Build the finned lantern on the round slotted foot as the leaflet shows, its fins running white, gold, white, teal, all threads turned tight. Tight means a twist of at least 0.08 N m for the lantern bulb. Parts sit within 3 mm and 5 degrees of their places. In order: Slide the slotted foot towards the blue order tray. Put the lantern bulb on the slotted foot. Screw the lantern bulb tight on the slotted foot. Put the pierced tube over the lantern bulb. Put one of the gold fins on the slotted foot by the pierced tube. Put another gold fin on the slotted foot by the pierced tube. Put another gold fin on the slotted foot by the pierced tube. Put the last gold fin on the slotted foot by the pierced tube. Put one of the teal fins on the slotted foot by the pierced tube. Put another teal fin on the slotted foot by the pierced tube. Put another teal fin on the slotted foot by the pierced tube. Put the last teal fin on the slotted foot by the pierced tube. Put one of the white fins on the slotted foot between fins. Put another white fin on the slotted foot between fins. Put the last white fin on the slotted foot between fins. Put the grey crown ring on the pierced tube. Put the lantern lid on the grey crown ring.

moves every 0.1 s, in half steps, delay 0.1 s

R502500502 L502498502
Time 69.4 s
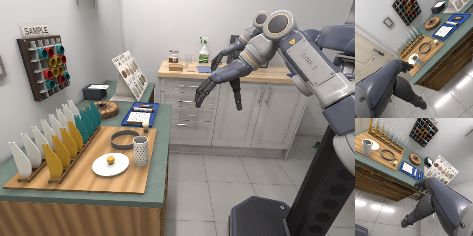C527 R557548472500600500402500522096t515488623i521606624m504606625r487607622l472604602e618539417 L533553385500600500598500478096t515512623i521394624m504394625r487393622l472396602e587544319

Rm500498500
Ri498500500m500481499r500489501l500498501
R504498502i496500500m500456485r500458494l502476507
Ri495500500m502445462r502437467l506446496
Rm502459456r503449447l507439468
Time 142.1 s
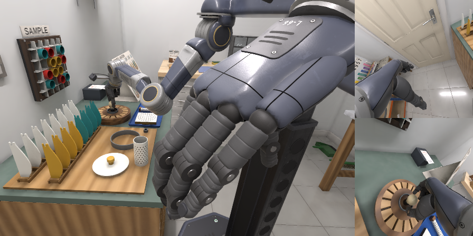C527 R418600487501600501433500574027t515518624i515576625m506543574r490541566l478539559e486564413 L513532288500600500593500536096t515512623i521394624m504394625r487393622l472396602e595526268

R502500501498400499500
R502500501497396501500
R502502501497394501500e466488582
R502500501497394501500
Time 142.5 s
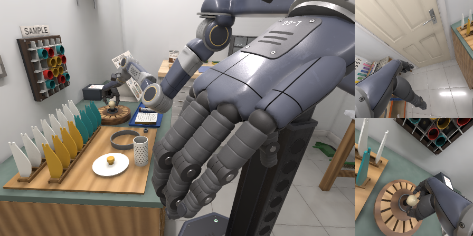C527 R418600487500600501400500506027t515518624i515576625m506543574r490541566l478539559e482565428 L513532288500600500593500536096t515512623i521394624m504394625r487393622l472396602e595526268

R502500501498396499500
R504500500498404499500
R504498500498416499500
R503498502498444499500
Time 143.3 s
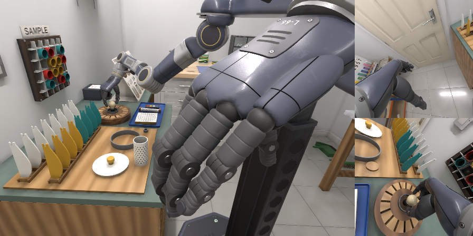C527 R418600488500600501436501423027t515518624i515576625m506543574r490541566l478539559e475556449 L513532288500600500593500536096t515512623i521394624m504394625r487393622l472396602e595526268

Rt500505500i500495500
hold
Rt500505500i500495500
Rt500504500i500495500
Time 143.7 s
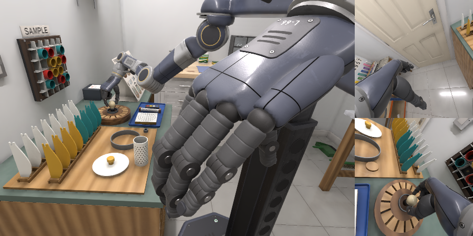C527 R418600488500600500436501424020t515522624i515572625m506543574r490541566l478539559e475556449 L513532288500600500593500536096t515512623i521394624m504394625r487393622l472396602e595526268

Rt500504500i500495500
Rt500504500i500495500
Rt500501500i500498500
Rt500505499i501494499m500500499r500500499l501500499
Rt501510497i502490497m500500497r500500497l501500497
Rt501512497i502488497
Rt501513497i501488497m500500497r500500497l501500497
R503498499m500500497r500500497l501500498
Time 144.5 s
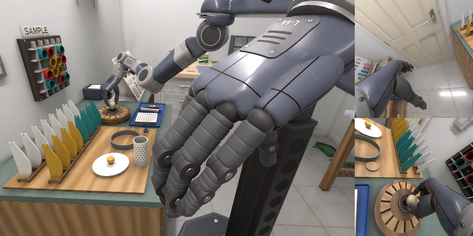C527 R418600488500600500436501424015t515525624i516568625m506543571r490541562l479539556e475556449 L512532288500600500593500536096t515512623i521394624m504394625r487393622l472396602e595526268

R503498499500520500500m500500497l500500498e500506477
R501498498500550500500m500500497r500500497l500500498
R501498498500576500500
R501498498502594501500m500500497r499501497l500501498
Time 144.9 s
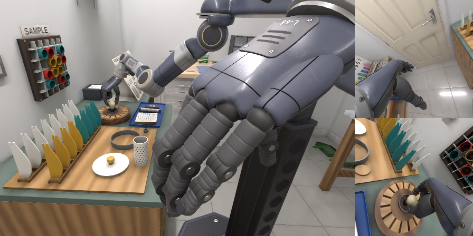C527 R418600487501600500418501443015t515525624i515567625m506543568r491540560l479539554e476558444 L513532288500600500593500536096t515512623i521394624m504394625r487393622l472396602e595526268

R503500499502602501500e535532409
R503500499499604502500m500500497l500501498
R503500499500604500500
R502500501501604498500m500501498r500501499l500501499e525502422
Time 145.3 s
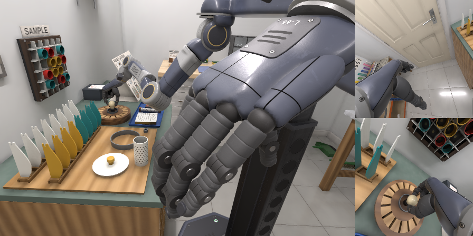C527 R418600487500600500404500526015t514526624i515568625m507543564r490541557l479540552e485566422 L513532288500600500593500536096t515512623i521394624m504394625r487393622l472396602e594526268

R502500501502602501500
R503500499502598501500
R501500498501596498500t502511498m500501499r500501499
R500500500501596498500
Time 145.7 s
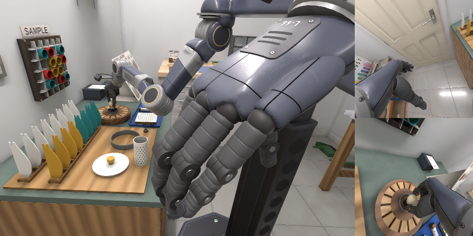C527 R418601487499600500441500580015t515526624i515569626m507544563r490542557l478541551e486564411 L513532288500600500593500536096t515512623i521394624m504394625r487393622l472396602e594526268

R501502498501596498500
R501502498499600497500
R500500500499600497500
R502500501501588498500
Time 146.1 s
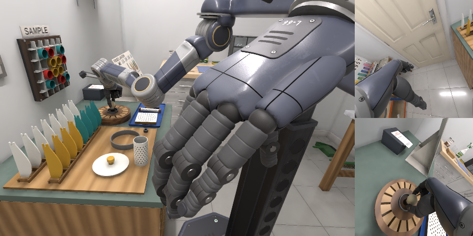C527 R418601487500600500512500599015t516527624i515569626m506545562r490543556l478541551e478555410 L513532288500600500593500536096t515512623i521394624m504394625r487393622l472396602e595526268

R502498501501568498500
R502498501500536500500
Rt499510498
R503498499500502500500
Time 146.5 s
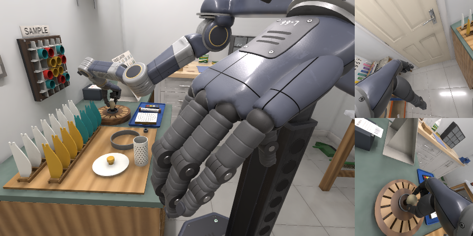C527 R418601487500600501550500587016t516526624i515569626m506545562r490543556l478541551e469547418 L513532288500600500593500536096t515512623i521394624m504394625r487393622l472396602e595526268

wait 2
Rt500507498i501491498
Rt500502500i500498500
Rt500499500i500501500
Rt500498500i500502500
Rt500496500i500503500
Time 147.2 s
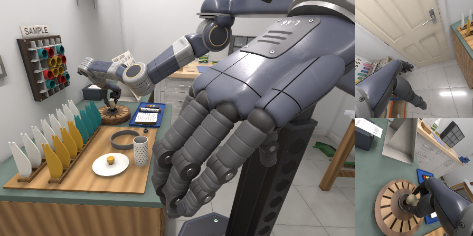C527 R418600487500600501551499586018t516525625i515571626m506545562r490543556l478541551e469547418 L513532288500600500593500536096t515512623i521394624m504394625r487393622l472396602e595526268

Rt500494500i500505500m500500501r500500501l500500501
Rt499493500i500506500m500499505r500500503
Ri500503500m500498507r500499503l501498505
Rm500498508r500498507l500499503
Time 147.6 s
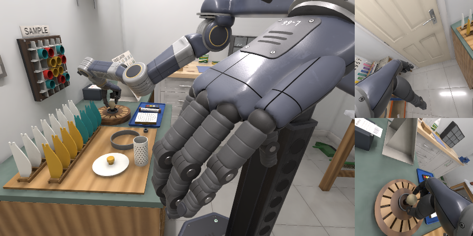C527 R418601487500600501551499586027t515519625i515576626m506544565r490542558l478541552e469547418 L513532288500600500593500536096t515512623i521394624m504394625r487393622l472396602e595526268

Rm500500506l501497504
R502500501500490500500m500500504r500500504l501498503e501498491
R502500501500462500500r500500502l501499503
R502500501498434499500m500500502r500500502
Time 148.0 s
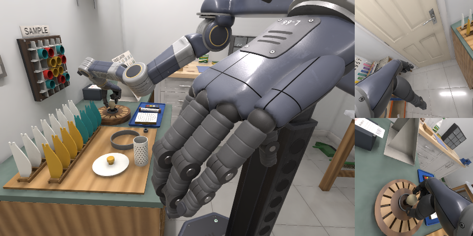C527 R417601487500600500539500592028t515517625i515576626m506543573r490541564l479538558e471549415 L512532288500600500593500536096t515512623i521394624m504394625r487393622l472396602e595526268

R503500499498416499500
R503500499499406502500l500501501
R503498502502404501500e554554490
R502498504502404501500
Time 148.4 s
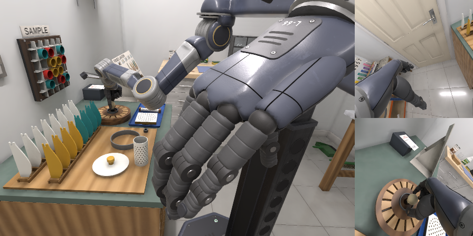C527 R418601487500600499481501598028t515517625i515576626m507543574r490541566l479539559e479556409 L513532288500600500593500536096t515512623i521394624m504394625r487393622l472396602e595526268

R501498503500404500500
R501500503500404500500
R502500501500402500500
R502500501498398499500
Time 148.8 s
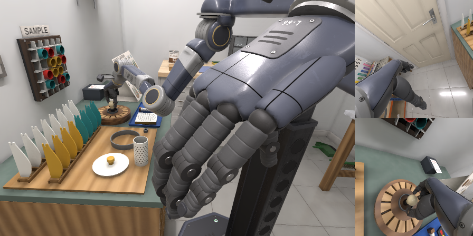C527 R418600487501600501415500552028t515517625i515576626m507543574r490541566l479539559e487566416 L513532288500600500593500536096t515512623i521394624m504394625r487393622l472396602e595526268

R500500500497394501500
R502502501497394501500
R502502501497394501500e459472585
R502500501497396498500
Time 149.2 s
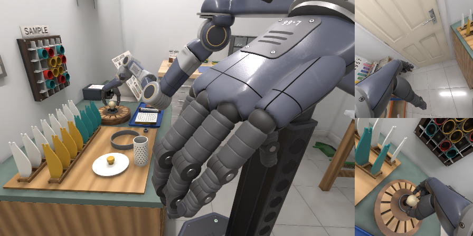C527 R417601487500600502403501474028t515517625i515576626m507543574r490541566l479539559e481564434 L513532288500600500593500536096t515512623i521394624m504394625r487393622l472396602e595526268

R502498501498404499500
R504498500497418501500
R504498500497448501500
R503498502498480499500
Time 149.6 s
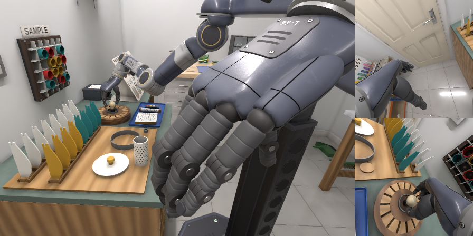C527 R417601487500600500434500425028t515517625i515576626m507543574r490541566l479539559e476557449 L512532288500600500593500536096t515512623i521394624m504394625r487393622l472396602e595526268

R504498500
R503498499500500500500
Rt500502500i500497500
Rt500506500i500493500
